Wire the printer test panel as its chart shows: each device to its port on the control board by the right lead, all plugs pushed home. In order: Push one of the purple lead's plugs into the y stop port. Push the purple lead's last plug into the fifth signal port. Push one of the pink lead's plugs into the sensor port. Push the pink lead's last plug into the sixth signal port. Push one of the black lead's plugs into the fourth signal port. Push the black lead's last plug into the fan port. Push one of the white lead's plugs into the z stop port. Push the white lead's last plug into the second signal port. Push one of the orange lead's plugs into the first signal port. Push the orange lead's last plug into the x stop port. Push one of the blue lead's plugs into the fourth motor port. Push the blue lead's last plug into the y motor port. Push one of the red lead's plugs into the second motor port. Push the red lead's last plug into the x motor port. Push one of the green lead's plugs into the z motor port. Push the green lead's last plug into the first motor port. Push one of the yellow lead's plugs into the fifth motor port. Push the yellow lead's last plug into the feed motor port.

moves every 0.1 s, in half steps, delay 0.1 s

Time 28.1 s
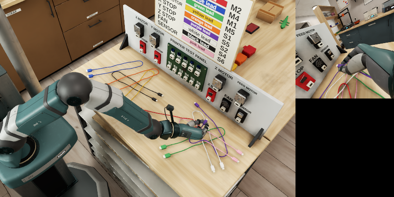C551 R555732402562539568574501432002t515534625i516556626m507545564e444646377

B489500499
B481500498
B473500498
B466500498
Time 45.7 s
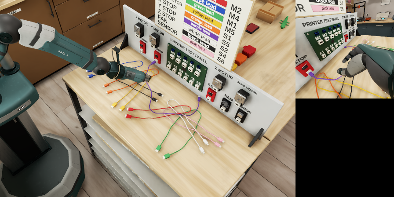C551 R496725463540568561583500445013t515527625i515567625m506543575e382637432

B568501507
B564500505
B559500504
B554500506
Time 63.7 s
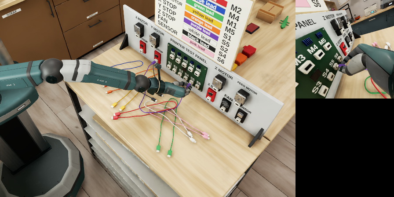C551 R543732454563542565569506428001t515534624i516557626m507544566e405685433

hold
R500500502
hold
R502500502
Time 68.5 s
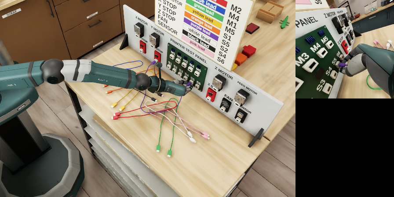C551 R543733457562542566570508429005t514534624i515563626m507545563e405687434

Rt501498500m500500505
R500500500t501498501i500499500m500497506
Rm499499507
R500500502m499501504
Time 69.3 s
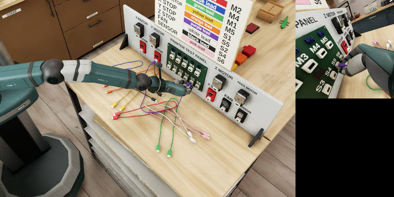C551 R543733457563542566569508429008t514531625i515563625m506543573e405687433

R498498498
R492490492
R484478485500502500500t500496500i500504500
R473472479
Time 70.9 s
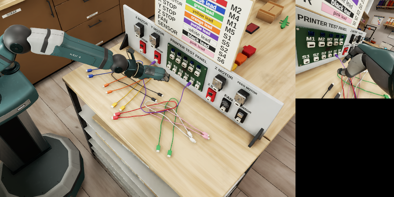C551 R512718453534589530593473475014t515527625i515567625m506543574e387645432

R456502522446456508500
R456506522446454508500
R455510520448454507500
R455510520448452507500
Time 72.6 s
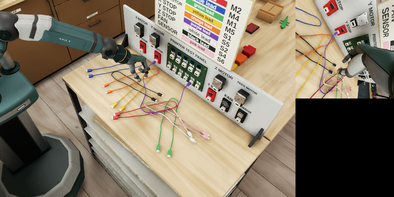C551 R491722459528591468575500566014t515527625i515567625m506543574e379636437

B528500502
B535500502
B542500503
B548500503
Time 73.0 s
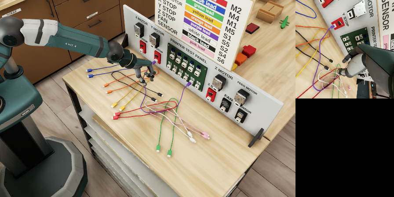C551 R497722453528591468575500567014t515527625i515567625m506543574e386636429

B553500503
B558500503
B562500504
B566500504
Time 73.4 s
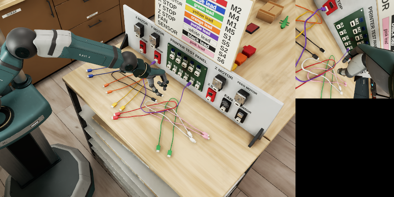C551 R513722437528591469574500567014t515527625i515567625m506543574e401636413

B569500504
B572501505
B574501505
B575500503
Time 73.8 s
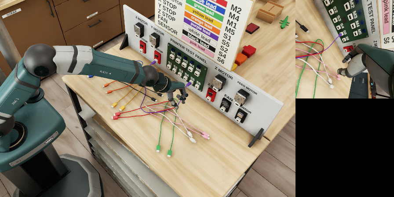C551 R533722419529591469573500568014t515527625i515567625m506543574e421636394

B575500502
B575500504
B574500505
B571500504
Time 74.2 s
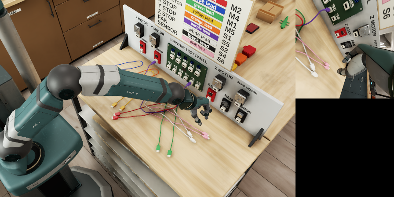C551 R552722401529591469573500569014t515527625i515567625m506543574e444636372

B569501505
B565501504
B561500502
B557500501
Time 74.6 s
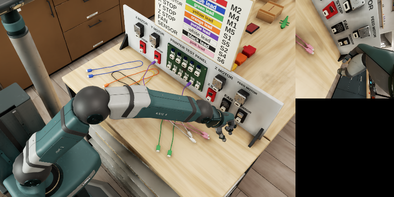C551 R576722381529591470571500570014t515527625i515567625m506543574e464636353

B551500503
B546500503
B540500502
B534500502
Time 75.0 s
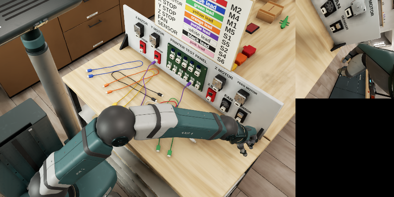C551 R591722366529591470571500570014t515527625i515567625m506543574e480636338

B526500502
B519500501
B512500501
hold
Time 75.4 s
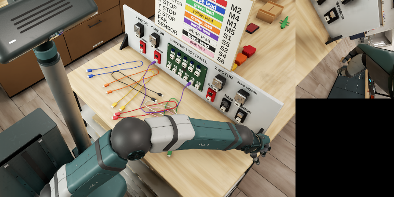C551 R599722359530591470571500571014t515527625i515567625m506543574e489636330

hold
hold
R486504511500498500500
R469508525502496502500
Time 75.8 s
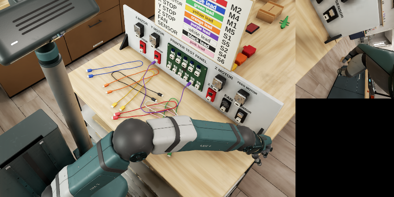C551 R601722358530591470571500571014t515527625i515567625m506543574e490636329

R445514547502494502500
R426518563502490502500
R414526576503488503500
R408530584503486505500
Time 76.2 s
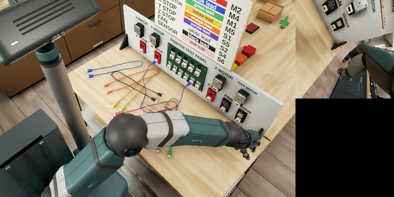C551 R590725367530591473567500574014t515527625i515567625m506543574e485633331

R407534588503484505500
R407534590503484505500
R417532588503486505500
R427530579503486505500
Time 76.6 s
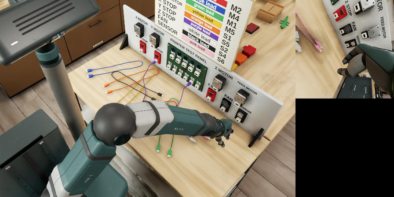C551 R571732384530593478559500581014t515527625i515567625m506543574e478630337

R446524561503490503500
R462516541502492502500
R480508521
hold
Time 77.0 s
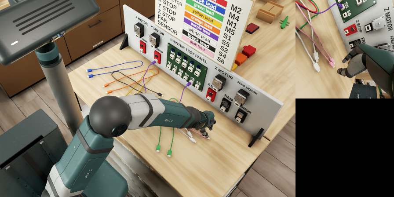C551 R559737396530594482552500585014t515527625i515567625m506543574e475630341

hold
R498500502
hold
hold
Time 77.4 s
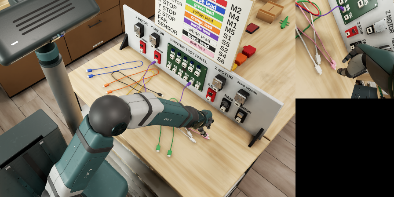C551 R558737398530594482551500586014t515527625i515567625m506543574e475630342

R502504498493498508500t500507500i501490500
R501510496485496516500
R503516493477494525500i500494500
R503520493473492528500t500505500i500496500
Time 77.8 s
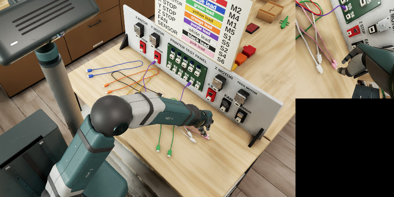C551 R558738397525594478550507586006t515531625i516560626m506543574e476631343

R503518493480492523500t500503499i500496499
R501518496488496513500t501514495i502485494m500500498
R500516498495498505500t500505498i501494498m500500499
R500516500t501512496i502489496m500500497
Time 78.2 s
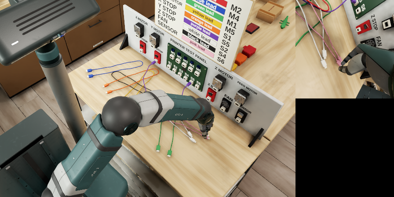C551 R558742395512593465543527586000t515538623i517553624m506543574e481636346

Rt501512496i502489496m500500497
Rt501505499i501496499m500500497
Rt500495502i499506502m500500503
Rt500496502i499507502
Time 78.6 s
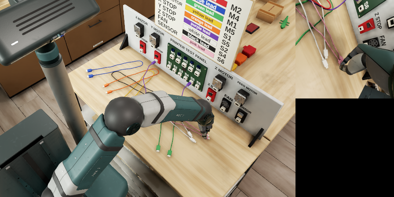C551 R558744396511593465543528586000t515540623i517550624m506543571e482637347

R500502500t500497501
R501506496
R500510492500502500500
R502510481500504502500t500501500i499500500
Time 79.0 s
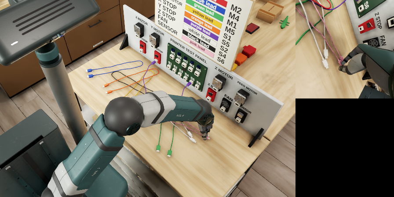C551 R558745395511593465543528586000t515537624i516557626m506543574e483637347

R504508471498506502500
R505508464500506500500
R503502467500506500500i500502501
R497498466500504500500i500501500
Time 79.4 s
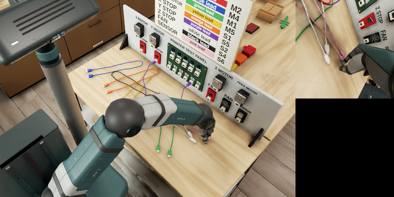C551 R559746391510593464546528584000t515537624i516556625m506543574e483637345

R493498467500504500500
R491500467500504500500
R489500468500504500500
R485500468500504500500
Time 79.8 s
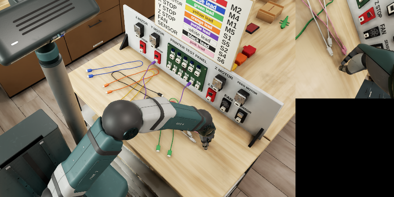C551 R558746384509593464549528583000t515538624i516557625m506544575e482634342

R483498471500504500500
R481498471
R480500474498502500500
R480500476500502500500
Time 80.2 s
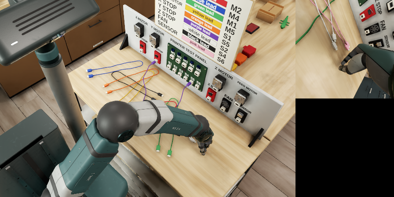C551 R554746378508593464551527582000t515538624i516557625m506544575e479631339

R481500480500502500500
R489500486
R495500495
hold
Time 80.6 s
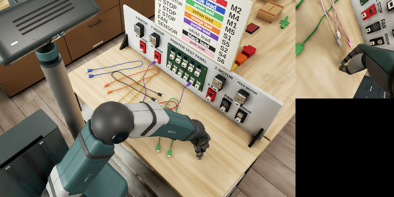C551 R551746374508593464552527581000t515538624i516557625m506544575e477629337

hold
R502480500t500493500i499506500
R502460500t500489500i499510500
R500450500
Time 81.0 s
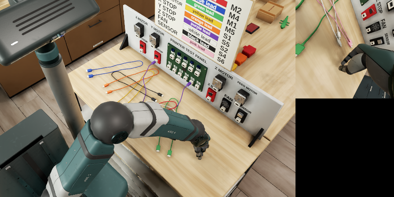C551 R551745374507593464552528581000t515537624i516557625m506544575e476629336

R498456500
R500472500
hold
hold
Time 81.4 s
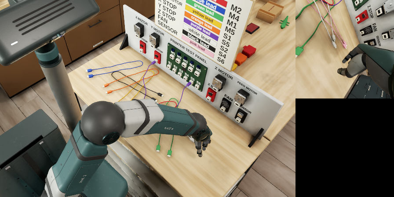C551 R551736374508593464552527581013t515527624i515566625m506544575e472626334

hold
R503492512503500497500
R506482527507500492500
R513478550513498483500
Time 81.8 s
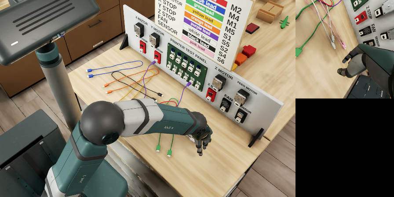C551 R551735375509593465552526581013t515527624i515566625m506544575e472626334

R521484569516496478500
R527502576518498478500
R528520574518498480500
R523526557515498484500
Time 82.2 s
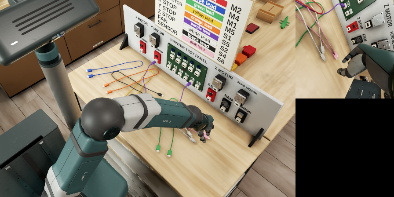C551 R556733390522594476553509584014t515527624i515566625m506544575e472626337

R514522536510498490500
R506512519
hold
hold
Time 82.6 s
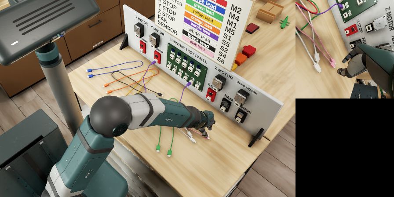C551 R559737396528594482553501585014t515527624i515566625m506544575e476630342

hold
R507516494502504500500t500502500i500499500
R512534489502506500500t500506499i500495499m500500499
R514542487502506502500t500501500i500499500
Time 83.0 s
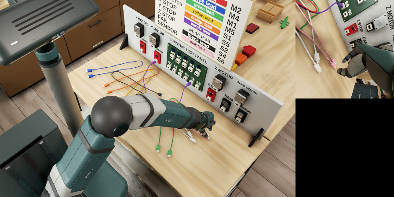C551 R560739396528594482554500584013t515527624i515566625m506544575e476631342

R510538490t500504499i500496499
R505532493500502500500t500499500i500501500
R500528498m500500501
R491520504500498500500
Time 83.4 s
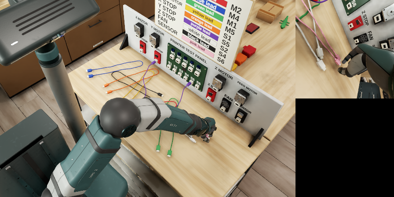C551 R562747394527595482556500583008t515530624i515563625m506544574e481634344

R484510510
R485506507500498500500
Rt501504499i500497499m500500499
Rt502508498i501493498m500500497
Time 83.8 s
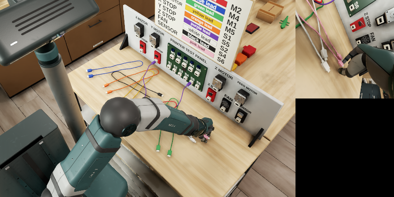C551 R560748395528594483555499584010t514529624i515564625m506544575e481635344

Rt502510498i501491498
Rm500500497
Ri501495499m500500497
Ri501495499m500500497
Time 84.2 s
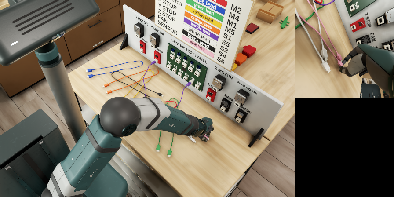C551 R560748396528594483555499584001t515536623i516559624m506544571e481635345

Rt501505499i501494499m500500497
Rm500500497
Rt501506499m500500497
R498504500i501493498m500500497
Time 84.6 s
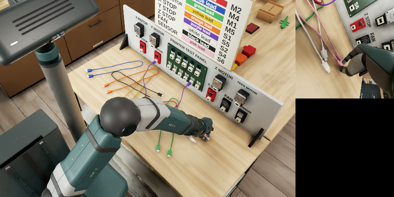C551 R560748396528594483555499584001t515536623i516559624m506544567e481635345

R498492498t501507498m500500497
R497478497498500502500m500500497
R494460489t501506498i501494498m500501498
R489452476500502500500t500502500i500497500
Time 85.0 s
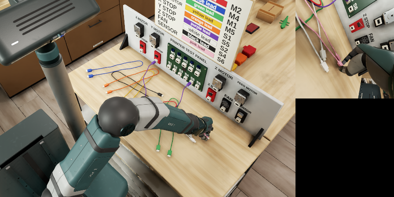C551 R559745395527595482555500584000t515536623i516559624m507544564e480634344

R480448457500506500500t500501500i500498500m500500501
R475454442500508500500m500500502
R471486433500508500500t501504499i501496499
R473524432498508502500t501505499i501495499
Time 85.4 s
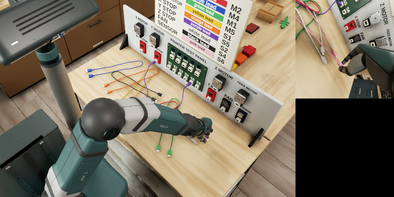C551 R555736386527595481558499581002t515535624i516559625m507544565e472626337

R480542445498508502500t500504499i500496499
R486544462500506500500m500500501
R491536477
R497530488498502500500
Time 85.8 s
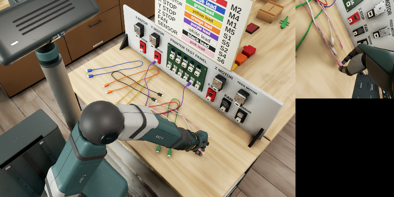C551 R551743376525595480562500578001t515535624i516559625m507544565e472625334

R501524496m500500501
R500522498
R500512500500500500500
R498508498i501497499
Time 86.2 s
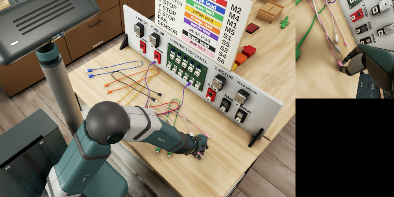C551 R551748375525595480562500578001t515535624i516558625m507544566e475627335

Rt500505499i501495499
Rt500506498i501494498m500500499
Rt500505499i501495499
Rt500502499i500498499
Rt500499500i500501500m500500501
Rt500496500i500504500m500500501
Rt500494500i500506500
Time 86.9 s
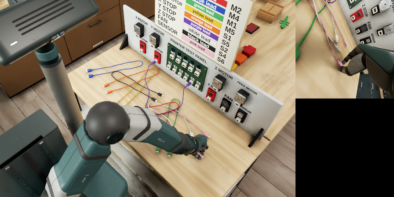C551 R551748375526595480563500578002t515535624i516559625m507544566e475627335

Rt500492500i499508500m500500502
Rt500491501i499509501
Rt501492501i499510502m500500502
R500504500t501493501i499509502m499500502
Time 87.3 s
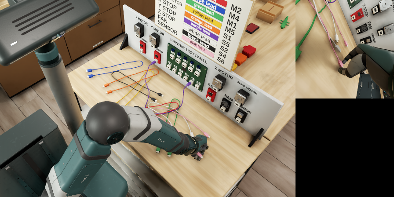C551 R551748375525595480562500578009t514530623i516562624m507544568e475627335

R500490500t502494501i499509502
R502474500501504504500t502496501i499509502m500500502
R502458500507518515500t501501500i500501500m500500502
R502454498514532526500t500504500i501496500m500500502
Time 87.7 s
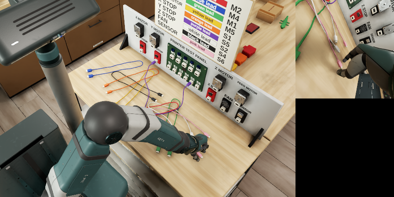C551 R551746375524595480563501578021t515523625i515572626m506544570e473626335

R505450497515544533500i500495499m500500502
R505450495516552537500i500496500m500500502
R505452495517556539500m500500502
R503462495514558538500
